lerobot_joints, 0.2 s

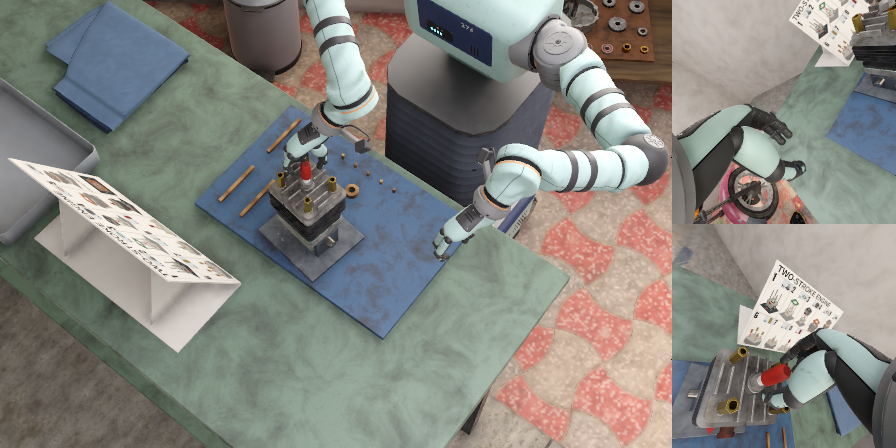R joints 141 26 -112 64 -106 100 -116, 607 -7 277, -1 2 -100, 79 -61 -2, 26, tips 12 12 104, 12 66 105, 5 37 62. L joints 91 82 -48 93 120 -93 46, 576 306 287, -1 0 -100, -95 31 1, 33, tips 13 -17 104, 20 -63 105, 6 -63 105. Torso joints 179. Base. Camera 1276 623 1719, -37 -31 -87, -62 79 -2
{"right_j1.pos": 141.0, "right_j2.pos": 25.8, "right_j3.pos": -112.0, "right_j4.pos": 63.7, "right_j5.pos": -106.0, "right_j6.pos": 100.5, "right_j7.pos": -115.6, "right_grip.pos": 33, "right_thumb_x.pos": 12.3, "right_thumb_y.pos": 12.4, "right_thumb_z.pos": 104.1, "right_index_x.pos": 12.5, "right_index_y.pos": 65.9, "right_index_z.pos": 105.3, "right_middle_x.pos": 5.5, "right_middle_y.pos": 36.8, "right_middle_z.pos": 62.4, "left_j1.pos": 91.2, "left_j2.pos": 82.2, "left_j3.pos": -48.3, "left_j4.pos": 93.4, "left_j5.pos": 119.6, "left_j6.pos": -93.4, "left_j7.pos": 45.5, "left_grip.pos": 41, "left_thumb_x.pos": 13.1, "left_thumb_y.pos": -16.8, "left_thumb_z.pos": 104.1, "left_index_x.pos": 19.9, "left_index_y.pos": -62.5, "left_index_z.pos": 105.3, "left_middle_x.pos": 5.7, "left_middle_y.pos": -62.7, "left_middle_z.pos": 105.1, "t1.pos": 178.5, "forward.pos": 0.0, "left.pos": 0.0, "turn_left.pos": 0.0}

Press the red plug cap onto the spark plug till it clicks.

{"right_j1.pos": 142.5, "right_j2.pos": 25.4, "right_j3.pos": -112.4, "right_j4.pos": 60.7, "right_j5.pos": -105.2, "right_j6.pos": 102.3, "right_j7.pos": -119.3, "right_grip.pos": 33, "right_thumb_x.pos": 12.4, "right_thumb_y.pos": 12.3, "right_thumb_z.pos": 103.9, "right_index_x.pos": 12.6, "right_index_y.pos": 66.6, "right_index_z.pos": 105.0, "right_middle_x.pos": 5.5, "right_middle_y.pos": 36.8, "right_middle_z.pos": 62.5, "left_j1.pos": 91.2, "left_j2.pos": 82.3, "left_j3.pos": -48.3, "left_j4.pos": 93.4, "left_j5.pos": 119.6, "left_j6.pos": -93.4, "left_j7.pos": 45.5, "left_grip.pos": 42, "left_thumb_x.pos": 13.0, "left_thumb_y.pos": -16.6, "left_thumb_z.pos": 104.1, "left_index_x.pos": 19.8, "left_index_y.pos": -62.5, "left_index_z.pos": 105.2, "left_middle_x.pos": 5.5, "left_middle_y.pos": -63.2, "left_middle_z.pos": 105.3, "t1.pos": 178.6, "forward.pos": 0.0, "left.pos": 0.1, "turn_left.pos": 0.0}
